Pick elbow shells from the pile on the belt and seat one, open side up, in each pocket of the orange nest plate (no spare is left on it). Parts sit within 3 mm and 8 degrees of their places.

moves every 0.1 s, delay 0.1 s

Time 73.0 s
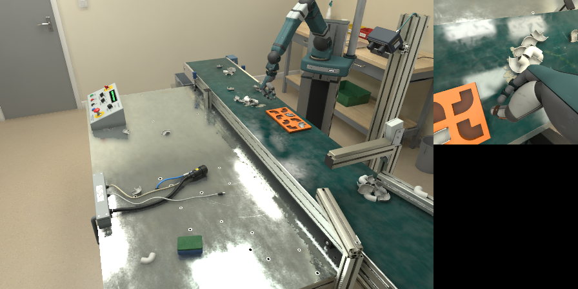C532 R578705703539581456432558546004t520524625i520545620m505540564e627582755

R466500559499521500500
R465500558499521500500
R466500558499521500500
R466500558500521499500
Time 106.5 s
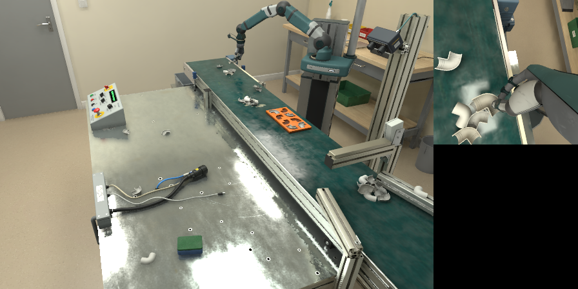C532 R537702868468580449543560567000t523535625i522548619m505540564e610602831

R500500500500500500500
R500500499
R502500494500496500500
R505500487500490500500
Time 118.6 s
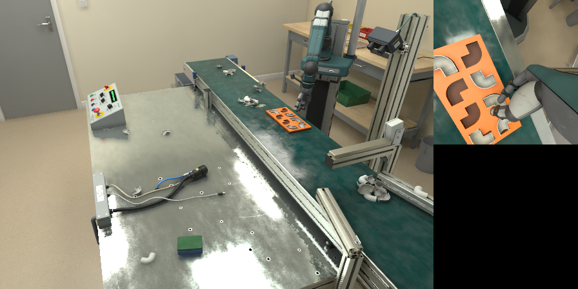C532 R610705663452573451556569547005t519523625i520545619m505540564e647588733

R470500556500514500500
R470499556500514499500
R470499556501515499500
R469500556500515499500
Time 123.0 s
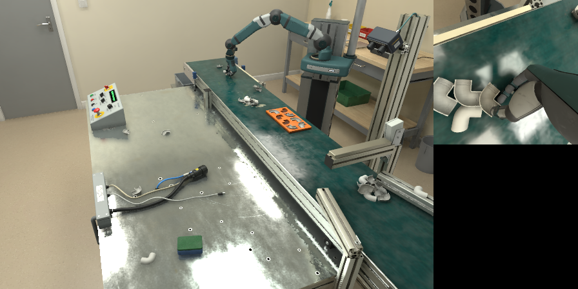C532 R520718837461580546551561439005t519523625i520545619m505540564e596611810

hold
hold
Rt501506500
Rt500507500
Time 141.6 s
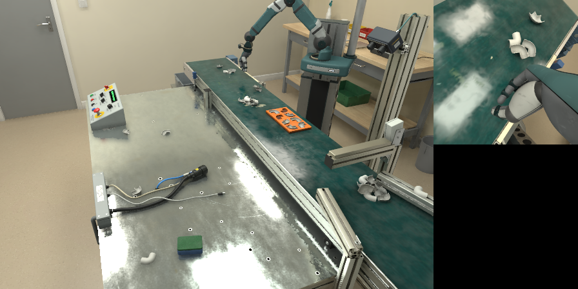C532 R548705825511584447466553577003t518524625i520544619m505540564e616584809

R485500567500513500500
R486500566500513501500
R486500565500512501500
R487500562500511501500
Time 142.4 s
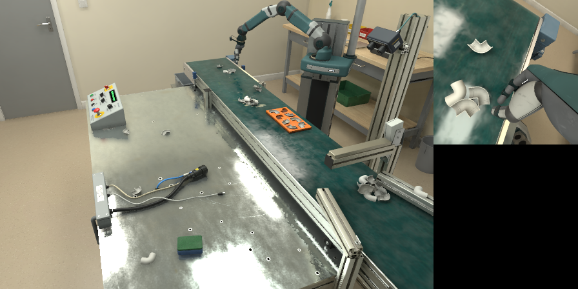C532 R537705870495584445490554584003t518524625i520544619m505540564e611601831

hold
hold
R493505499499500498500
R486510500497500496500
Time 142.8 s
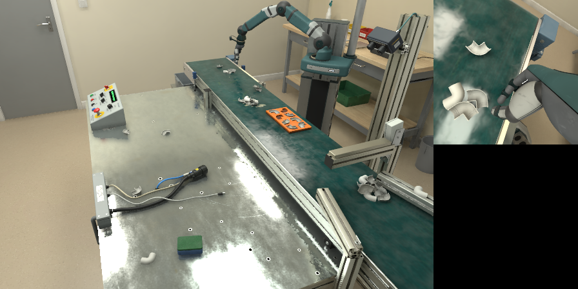C532 R537705871495584446490554584003t518524625i520544619m505540564e611602832

R480516501496500494500
R479519501495500493500
R485520500497500495500
R492518499498500498500
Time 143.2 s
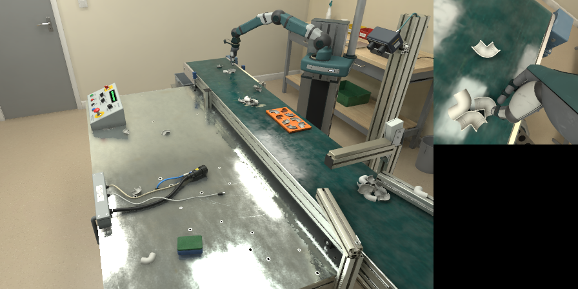C532 R530712871502580441495560580003t518524625i520544619m505540564e604616834

R497515499
R499513498500500500500
R500510498
R500505498
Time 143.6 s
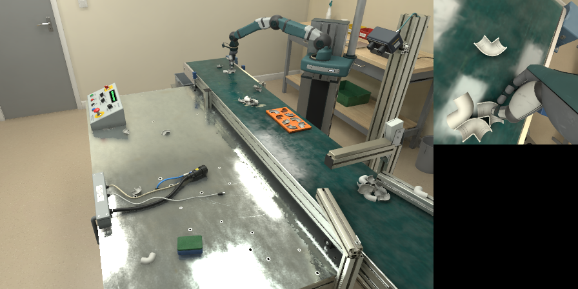C532 R528718870503580440496560580003t518524625i520544619m505540564e601625835

hold
R500500499
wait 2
Rt502504500
Rt501504500
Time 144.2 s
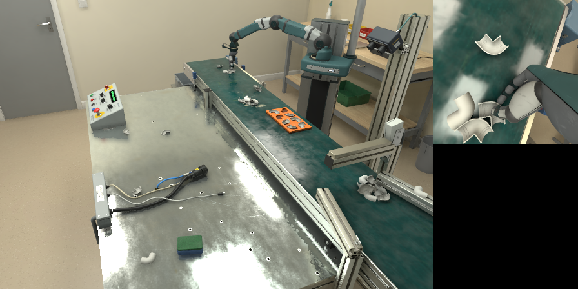C532 R528719869503580440496560580003t518524625i520544619m505540564e601625835

Rt501504500
Rt500505500
Rt500505500
Rt500505500
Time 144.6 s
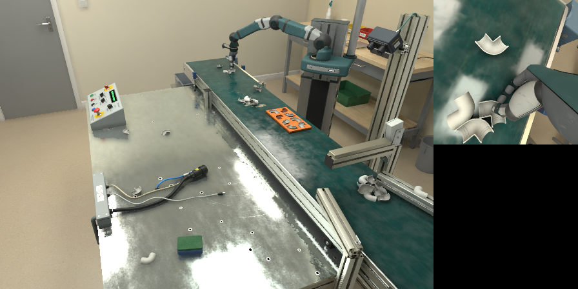C532 R528719870503580440496560580000t519529625i520544619m505540564e601625835

Rt500505500i500501500
Rt502506499
Rt502506499
hold
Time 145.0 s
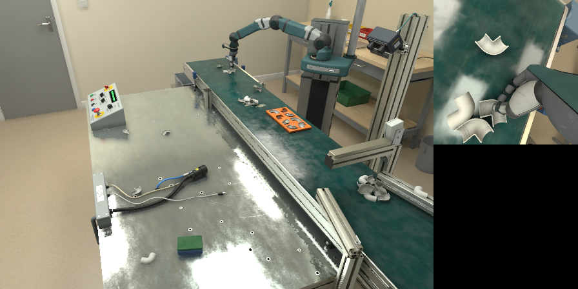C532 R528719869503580440496560580000t520532625i520546620m505540564e601625835

Ri500500501
hold
hold
R500497500
R500492500
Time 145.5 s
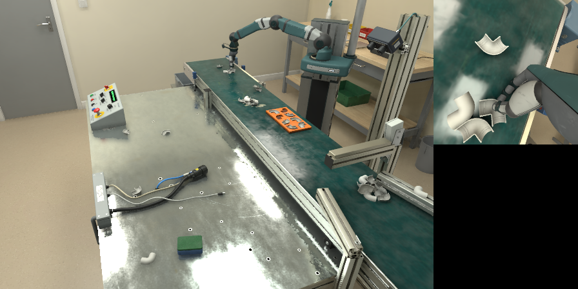C532 R528718870503580440496560580000t520532625i520546621m505540564e601625835

R500483500
R501474499t502503499
R502469493500499500500t503503499i501500500
R503470487
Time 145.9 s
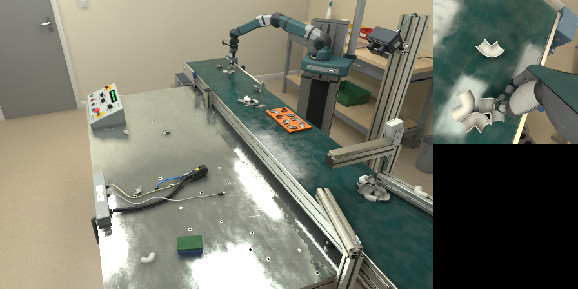C532 R529711869503580440496560580000t521533625i520547621m505540564e602621834

R504478483500498500500
R504487483t500502500
R503495489t499502500i499500500
hold
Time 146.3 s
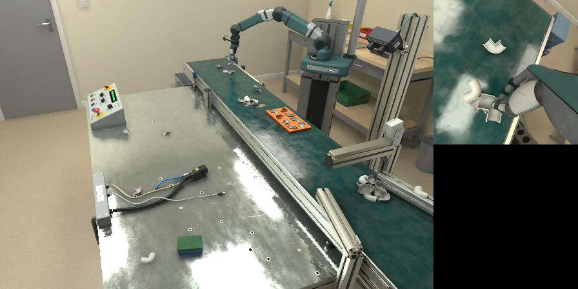C532 R530703863504580440494560580000t523534625i521548622m505540564e604610830

hold
R500500500
R501500498
R503500490500498500500
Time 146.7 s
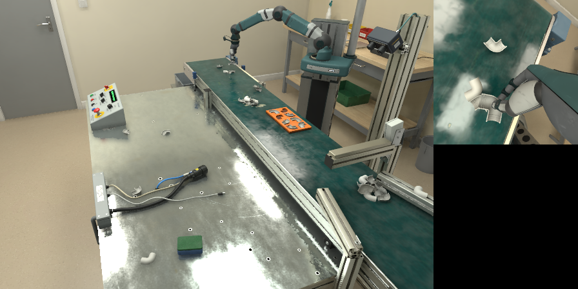C532 R530703862504580440494560580000t522534625i520549622m505540564e605609830

R505500478501497501500
R509499461501495502500
R513499447501493502500
R516499440501491502500
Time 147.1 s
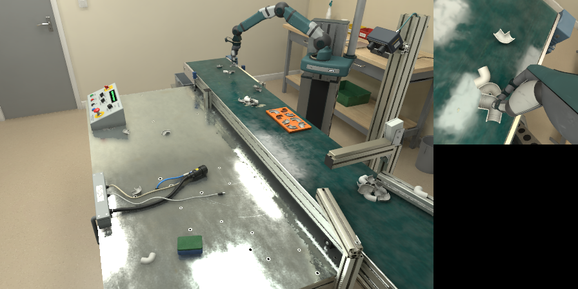C532 R533703851506581441488559580000t522534625i520549622m505540564e606603825

R516500438501490502500
R516500438501490501500
R516500437500489501500
R516500437500488502500
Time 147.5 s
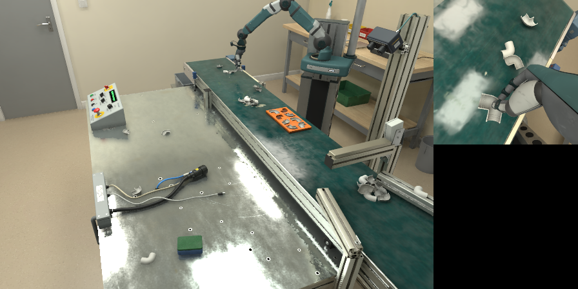C532 R541703825512582443476558578000t522534625i520549622m505540564e611590813

R515500437500488502500
R515499437500488502500
R515499436500487502500
R515500436500486502500
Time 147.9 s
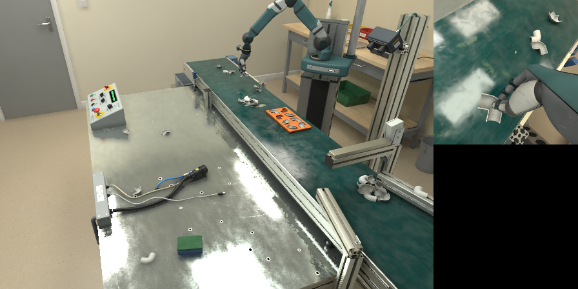C532 R548703799519583447460556573000t522534625i520549622m505540564e615583800

R515500436500486502500
R515500436500485502500
R515500435500485502500
R515500435500485502500
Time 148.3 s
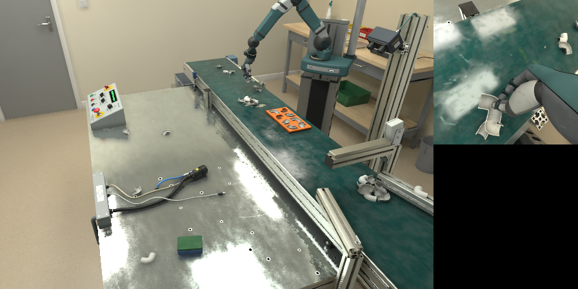C532 R554703774527583452444554563000t522534625i520549622m505540564e619579789

R515500434500485502500
R515500434499485502500
R515500433499484502500
R515500434499485502500
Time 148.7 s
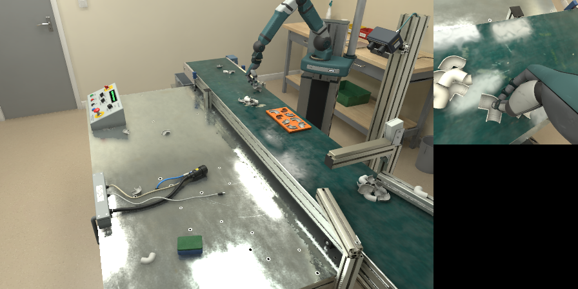C532 R561703748534584458430553549000t522534625i520549622m505540564e622578777

R515500433499485502500
R516500433499486502500
R516500433499486502500
R516500433498486502500
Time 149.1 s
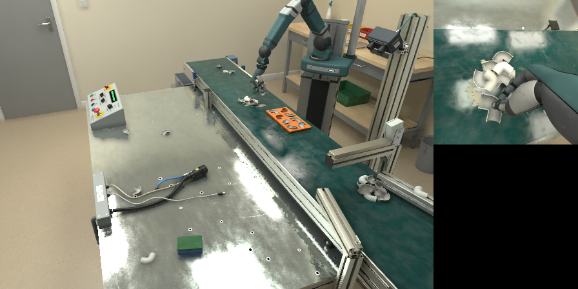C532 R568703721541584465420551532000t522534625i520549622m505540564e624580765

R516500433498487502500
R516500433498488502500
R517500433498488502500
R516500435498489502500
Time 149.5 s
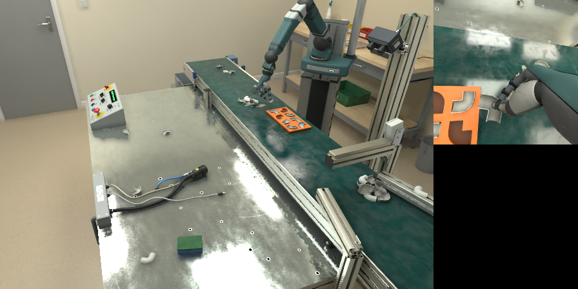C532 R575703695544585471415550515000t522534625i520549622m505540564e626584753

R516500438498490502500
R512500451498492501500
R509500466499495501500
R504500482
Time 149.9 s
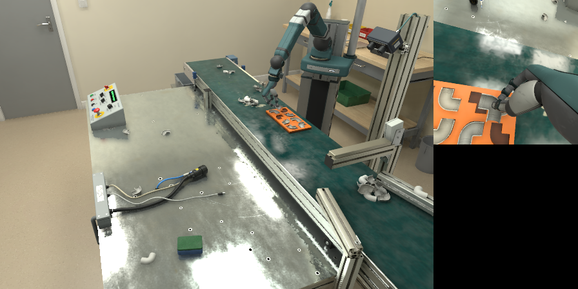C532 R581704673547585476413548502000t522534625i520549622m505540564e628591742

R502499493499499500500
hold
R500500500
R500502500
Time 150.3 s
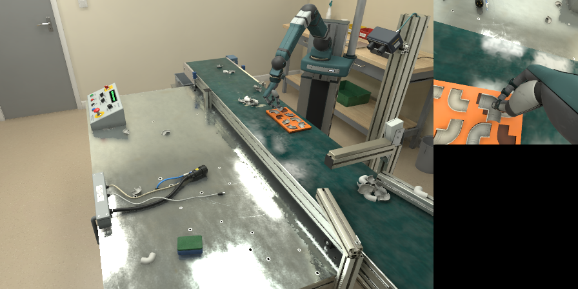C532 R582703670547585476412548501000t522534625i520549622m505540564e629592740

R498508497501500499500
R497514495501499499500
R497519494502498499500
R498520495
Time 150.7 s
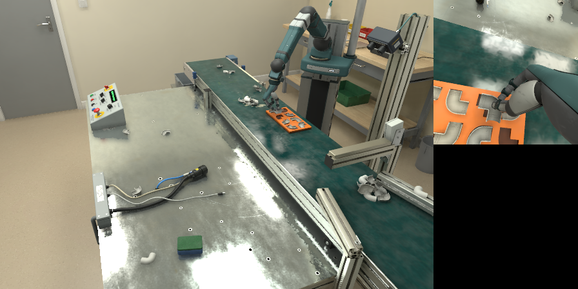C532 R581707669548585478413549501000t522534625i520549622m505540564e627595739

R499517497
R500513499500500500500
R500508500
R500505500
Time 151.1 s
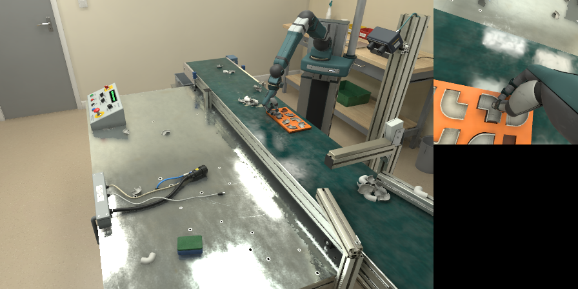C532 R581714668548585479413550500000t522534625i520549622m505540564e625600736

R500503500
Rt499502500
hold
Ri500501501
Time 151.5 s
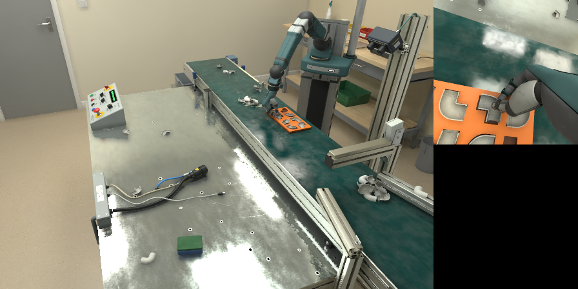C532 R581715668548585479413549500000t522534625i520548621m505540564e625601735

Rt499503499
hold
hold
hold
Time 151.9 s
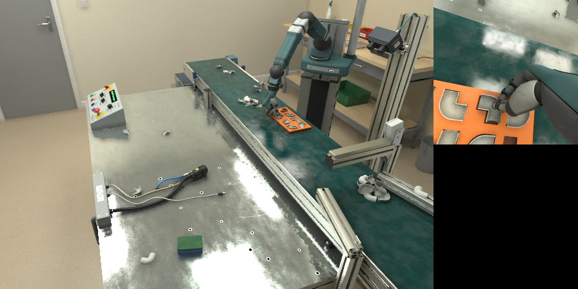C532 R581715668548585479413549500000t522534625i520548622m505540564e625601735

Rt498497500i501500500
Rt499498499
Ri501501500
R500501500t501498499
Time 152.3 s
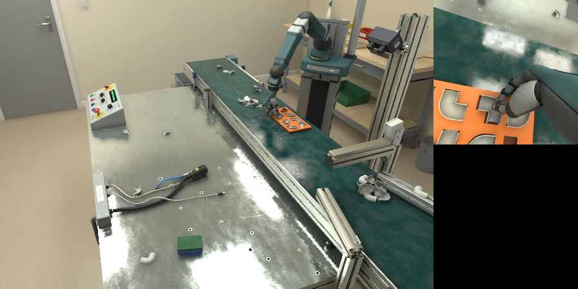C532 R581715668548585479413549500000t521532625i521547621m505540564e625601735

Rt501496500
Rt501494500i500502500
Rt500492501
Rt499492501i500501500
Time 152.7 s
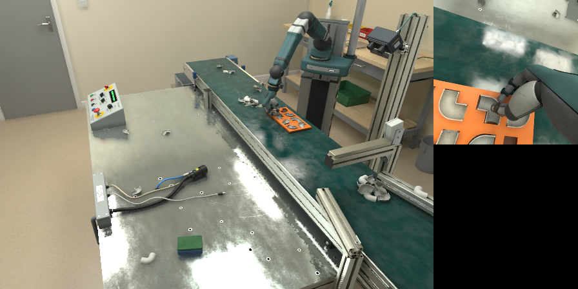C532 R581715668548585479413549500001t522527625i521547621m505540564e625601735

Rt499494500i499499499
Rt499497500i499497498
Ri499496498
Rt499502500i500498500
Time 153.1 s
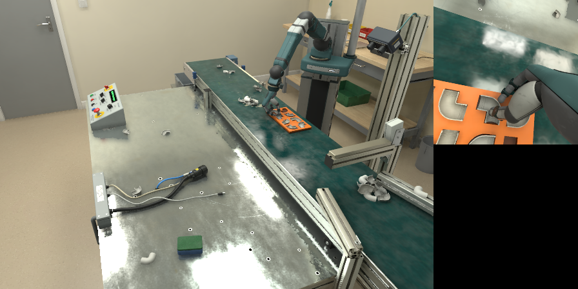C532 R581715668548585479413549500007t521521625i520546619m505540564e625601735

Ri500500501
Rt499503500
Rt499502500
hold
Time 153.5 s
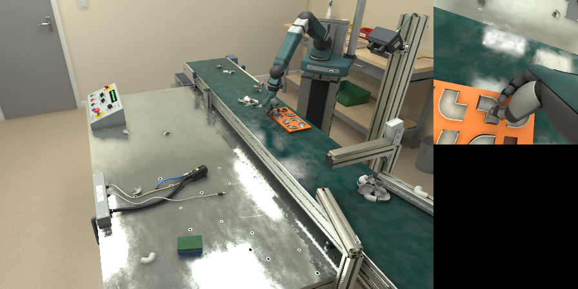C532 R581715668548585479413549500005t520523625i520545620m505540564e625601735

R499499500
R497499500
R496495501
R498487501
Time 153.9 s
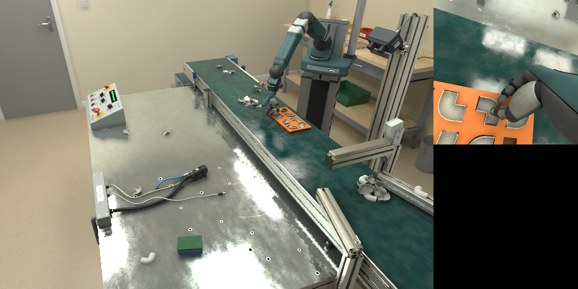C532 R580715668548585479413549500004t519524625i520545620m505540564e625601735

R502484499502501498500
R509490496505501495500
R515498493509501492500
R519503491512500490500
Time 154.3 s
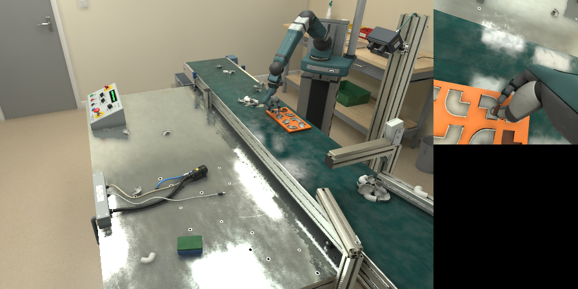C532 R582710667552584482415553504004t519524625i520545620m505540564e626600736

R518505493511500491500
R510505496506500495500
R503506499
R501508500
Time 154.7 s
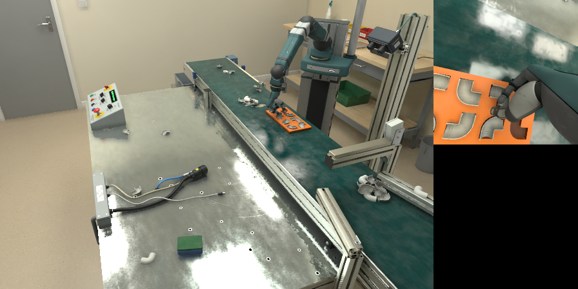C532 R588712665560580492421560511004t519524625i520545620m505540564e626606731

R502509500
R502508499
R502506499
R502504499500499500500i501503501
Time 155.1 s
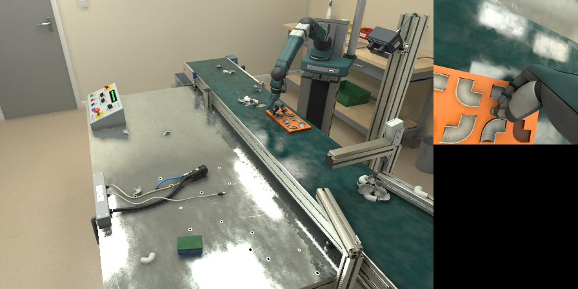C532 R589715665560580492421560511003t519524625i520542618m505540564e626608730

R502499500
R501491500i500504502
R500483505499501501500
R497480514496502503500
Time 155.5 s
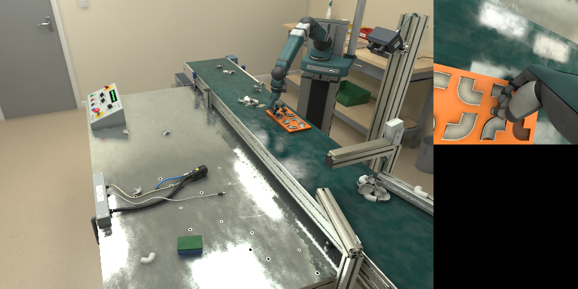C532 R589713665560580492421560510004t519524625i520545619m505540564e626607730

R496481522494503505500
R495485525494504505500
R497489519495503504500
R498495510
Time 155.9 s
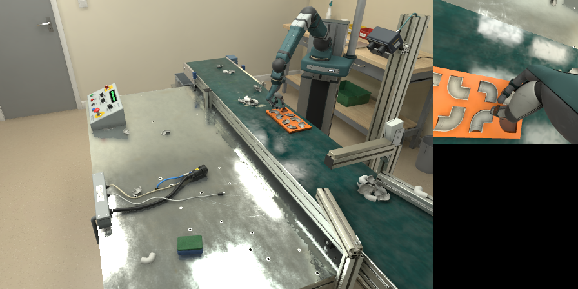C532 R588706673554582483418556509004t519524625i520545620m505540564e628595737

hold
hold
hold
R497500511500502500500
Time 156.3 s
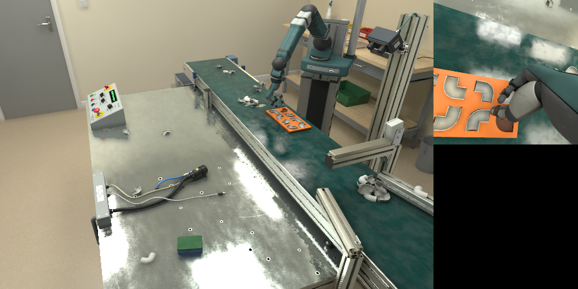C532 R587705674553583482417555509004t519524625i520545620m505540564e629593740

R493500525500503500500
R488499543500506500500
R485499557500508500500
R483500566500510500500
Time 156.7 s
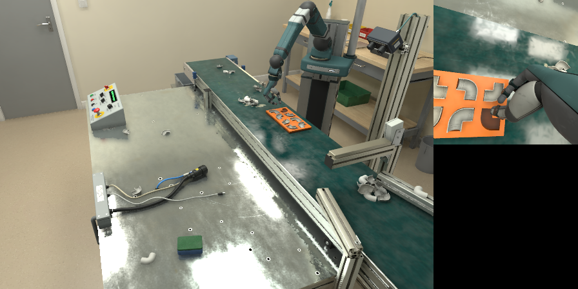C532 R584705687552583479418555514004t519524625i520545620m505540564e628589744

R482500568500511500500
R482500568500511500500
R482500569501512500500
R482501569501513500500
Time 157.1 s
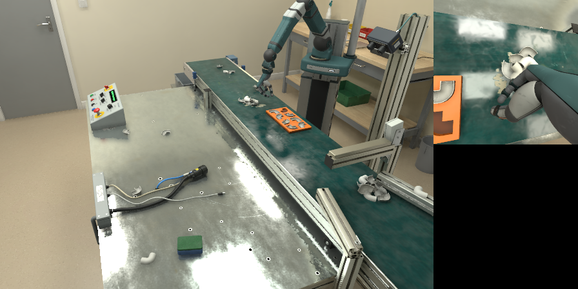C532 R576705714547583471420554527004t519524625i520545620m505540564e626582758

R482500569501513500500
R482500569501513500500
R482500569501514500500
R482501570500515500500
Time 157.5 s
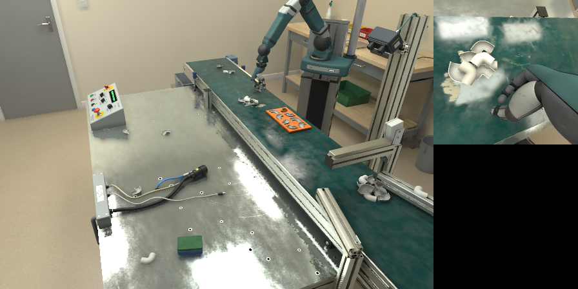C532 R569705741541583463427554542004t519524625i520545620m505540564e624578771

R483500569500515500500
R483500570500514500500
R483500570501514500500
R482501569500514500500
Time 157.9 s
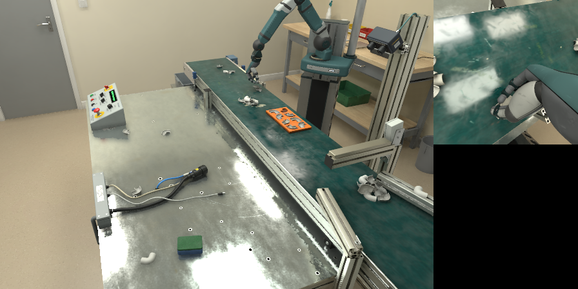C532 R561705769532584456437554557004t519524625i520545620m505540564e621577783

R482501569500514500500
R483500569500513500500
R483500570500512500500
R483500569500512500500
